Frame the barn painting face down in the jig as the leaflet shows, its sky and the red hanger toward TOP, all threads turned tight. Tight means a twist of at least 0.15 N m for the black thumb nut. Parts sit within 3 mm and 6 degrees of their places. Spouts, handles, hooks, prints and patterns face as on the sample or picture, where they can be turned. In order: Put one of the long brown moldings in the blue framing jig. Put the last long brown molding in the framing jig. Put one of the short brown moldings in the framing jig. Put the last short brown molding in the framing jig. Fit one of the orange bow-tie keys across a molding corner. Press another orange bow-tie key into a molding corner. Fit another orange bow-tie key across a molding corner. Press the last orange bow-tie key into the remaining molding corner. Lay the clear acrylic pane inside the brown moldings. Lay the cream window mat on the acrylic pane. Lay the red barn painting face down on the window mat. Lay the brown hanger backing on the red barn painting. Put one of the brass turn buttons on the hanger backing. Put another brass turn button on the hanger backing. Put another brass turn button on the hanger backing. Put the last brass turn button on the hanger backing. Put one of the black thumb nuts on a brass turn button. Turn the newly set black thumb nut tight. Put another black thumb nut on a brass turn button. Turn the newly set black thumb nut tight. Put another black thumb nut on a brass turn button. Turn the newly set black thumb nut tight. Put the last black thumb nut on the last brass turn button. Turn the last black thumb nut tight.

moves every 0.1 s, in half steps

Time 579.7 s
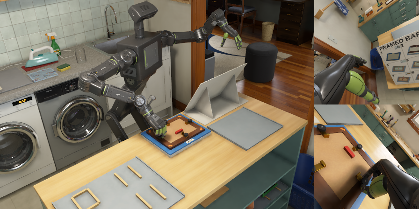C531 R491751594499600501580501441008t514531624i515564625m507544568r490540560l479539555e399675616 L614684738500600500416500554096t515512623i521394624m504394625r487393622l472396602e573684806

R498498502498584500500
R500496502498594500500m500500497r500501497l500501498
R500496502498600500500e567550470
R500498502500600500500m500500497r500501498l500501499
R500496502500600500500
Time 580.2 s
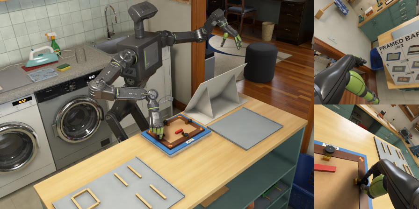C531 R491751594500600500509500400008t515530624i515564625m507544564r490542557l479540552e413686610 L614684738500600500416500554096t515512623i521394624m504394625r487393622l472396602e573685806

R498496504500588502500
R498496504500552502500m500501499r499501499l500501499
hold
R498496502
hold
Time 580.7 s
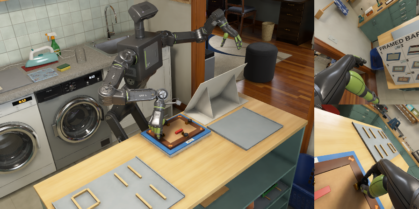C531 R491751594500600500468500405009t515530624i515564625m507545562r490543556l478542551e423692608 L614684738500600500416500554096t515512623i521394624m504394625r487393622l472396602e573684806

R498496502500498500500t501508498i501492498
R498496502500490500500t500502500i500498500
R498498502500474500500t500498500i500502500
R498498502500440500500t500497500i500502500
R498498500500412500500
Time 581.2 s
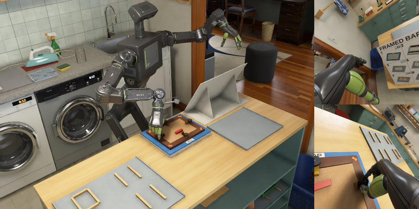C531 R491751594500600500483500402012t515529624i515566626m507545562r490543556l478542551e418689609 L614684738500600500416500554096t515512623i521394624m504394625r487393622l472396602e573684806

R496498500500398500500
R498498500502396500500m500499502r500499502l500499501
R498498502502402498500m500499506r500499504l500499504
R500498502502408498500t500499500r500499503l500499503
R498498502500420498500m500500503
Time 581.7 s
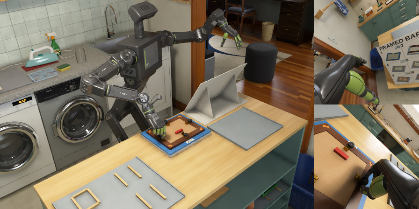C531 R491751594499600500566501425013t515527624i515567626m507544566r490542558l478541553e401677615 L614684738500600500416500554096t515512623i521394624m504394625r487393622l472396602e573685806

R498496500500434498500m500500502r500500502l501500502
R498496500500440498500m500500502
R500498500500442498500m500501503r500500502
R500498500500442500500m500500502r500500502l500500502
R500498502500442500500m500500502r500500502
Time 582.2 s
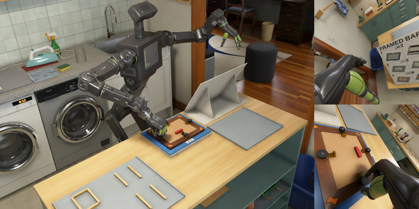C531 R491751594499600500598501481014t515526624i515567626m507544571r490541562l478540556e399675616 L614684738500600500416500554096t515512623i521394624m504394625r487393622l472396602e573685806

R500496502500442498500m499500502r500500502l500500502
R500496504500460498500m499500502r500500502
R500496504m500500502
R498498504500496500500m500500502r500500502l501499501
Rr500499501
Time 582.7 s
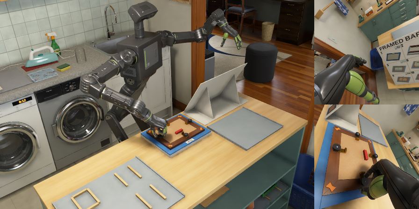C531 R491751594500600500600500509014t515526624i515567626m506543573r490541564l478540558e401677615 L614684738500600500416500554096t515512623i521394624m504394625r487393622l472396602e573684806

R498498502r500499501
Rt500503500i500496500r500499501l500500501
R500498502500502500500t500504500i500494500
R500498502500504500500t500504500i500494500
R498498502500510500500t500499500i500497499
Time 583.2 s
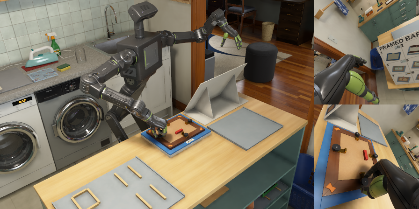C531 R491751594500600500600500507011t515528625i515564626m506544574r490540566l478539560e401677615 L614684738500600500416500554096t515512623i521394624m504394625r487393622l472396602e573685806

R498498500500520500500t501506499i501493498m500500499r500500499l501500499
R496498500500536502500t501513497i502487496m500500497r500500497l501500497
R496498502500548502500t502518495i503482494
R496498502498556500500m500500497r500500497l501500497
R498498502500558500500i503481494m500500497r500500497l501500498
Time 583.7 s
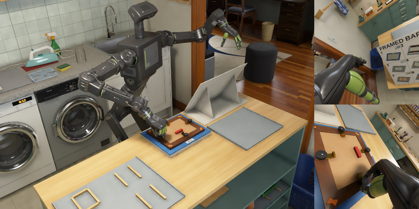C531 R491751594499600500597501474008t515531624i516564626m506544571r490540563l479540557e399675616 L614684738500600500416500554096t515512623i521394624m504394625r487393622l472396602e573684806

R498498502500558500500t502516495m500500497l501500498
R498498502500564500500m500500497r500500497l500500498
R498498502498568500500m500500497l500500498
R498498502498558500500
R498498502500540500500t503516495m500500497r500501498l500501498
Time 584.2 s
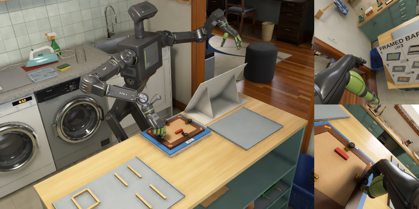C531 R491751594500600500566500425008t514531624i517563626m506544566r490540559l479540554e401677615 L614684738500600500416500554096t515512623i521394624m504394625r487393622l472396602e573684806

R498498502500528500500
R498498502500524500500
R498498502500524500500m500501498r500501499l500501499
R498498502500524500500
R498498502500524500500
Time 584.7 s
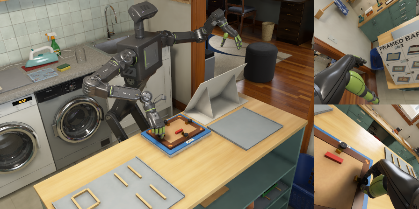C531 R491751594500600500547500412009t514530624i517563626m506545563r490541557l478541552e404680614 L614684738500600500416500554096t515512623i521394624m504394625r487393622l472396602e573684806

R498498502500524500500t504516495i501481493r500501499l500501499
R498498502500524500500
R498498502500524500500
R498496502500524502500r499501499e522508489
R498496502500524502500
